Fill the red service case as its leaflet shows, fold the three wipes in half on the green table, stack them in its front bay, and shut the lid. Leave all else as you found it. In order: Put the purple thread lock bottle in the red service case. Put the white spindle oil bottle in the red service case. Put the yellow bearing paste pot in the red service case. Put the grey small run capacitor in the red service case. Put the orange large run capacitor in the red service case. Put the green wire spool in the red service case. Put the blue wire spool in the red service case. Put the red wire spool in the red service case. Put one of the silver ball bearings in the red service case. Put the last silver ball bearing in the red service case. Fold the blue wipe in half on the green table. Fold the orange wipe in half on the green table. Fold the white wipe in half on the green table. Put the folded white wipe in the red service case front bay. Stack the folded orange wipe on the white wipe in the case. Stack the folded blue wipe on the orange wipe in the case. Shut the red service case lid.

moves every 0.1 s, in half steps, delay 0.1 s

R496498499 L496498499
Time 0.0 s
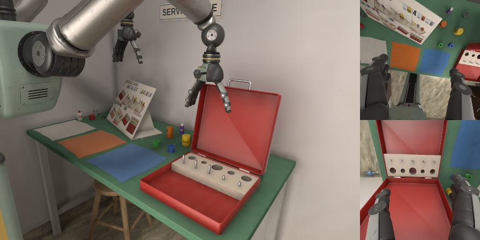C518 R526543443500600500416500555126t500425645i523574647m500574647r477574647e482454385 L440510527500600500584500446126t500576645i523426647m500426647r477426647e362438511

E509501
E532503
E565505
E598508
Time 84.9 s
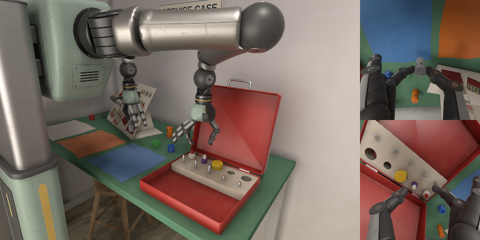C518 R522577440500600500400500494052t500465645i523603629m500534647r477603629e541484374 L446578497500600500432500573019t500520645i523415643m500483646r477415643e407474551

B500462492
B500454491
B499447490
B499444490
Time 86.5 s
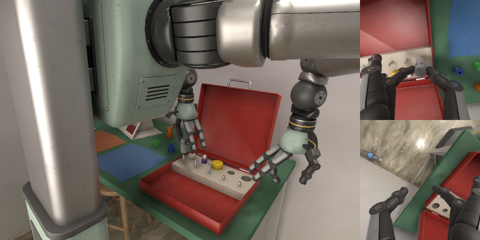C518 R577578381500600501400500503052t500465645i523603629m500534647r477603629e589484313 L507578445500600500439500579019t500520645i523415643m500483646r477415643e472474502

L524500490500512500500
L548500479500520500500
L563500473500528500500
L565500473500532500500
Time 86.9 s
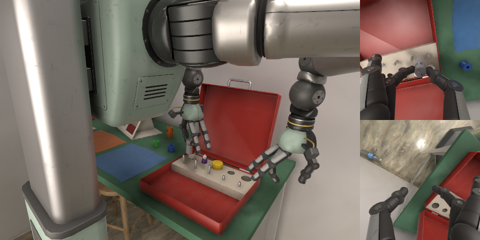C518 R577578381500600500400500504052t500465645i523603629m500534647r477603629e589484313 L514578442500600500449500586019t500520645i523415643m500483646r477415643e477475499

L565500476499532498500
L565498476499532498500e541494460
L566500478501532497500e543492454
L567502480501528497500
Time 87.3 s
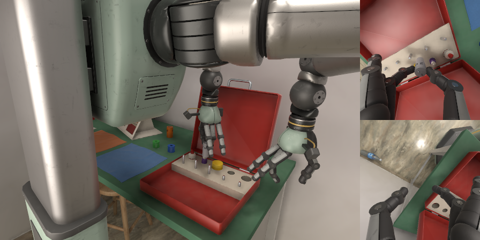C518 R577578381500600500400500503052t500465645i523603629m500534647r477603629e589484313 L531578436500600500474500597019t500520645i523415643m500483646r477415643e489474488

L565506481500522500500
L559510486
L554514494
L542520496
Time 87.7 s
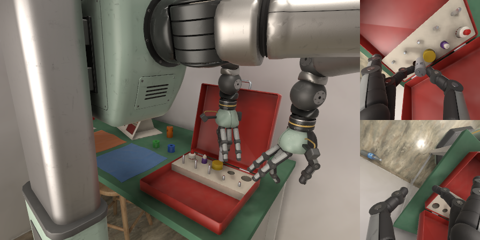C518 R577578381500600500400500504052t500465645i523603629m500534647r477603629e589484313 L544580433499600500484500599019t500520645i523415643m500483646r477415643e495475480

L529526497
L516530500
L505532501
L501526502
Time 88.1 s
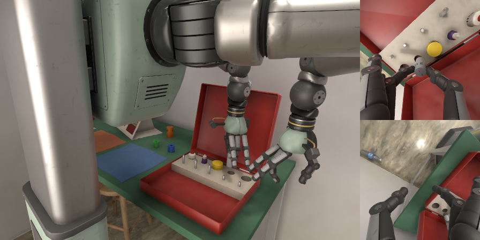C518 R577578381500600500400500503052t500465645i523603629m500534647r477603629e589484313 L550587433500600500484500599019t500520645i523415643m500483646r477415643e499480475

L500516500
hold
L497502499
hold
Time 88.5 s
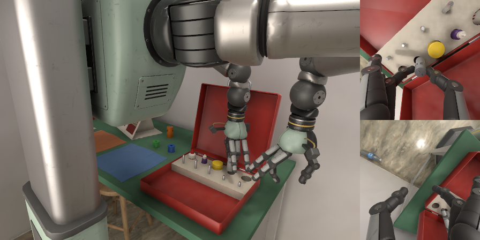C518 R577578381500600500400500503052t500465645i523603629m500534647r477603629e589484313 L551590433500600500484500599019t500520645i523415643m500483646r477415643e500483475

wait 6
L499498498
L500498496
L500500493
L499502494
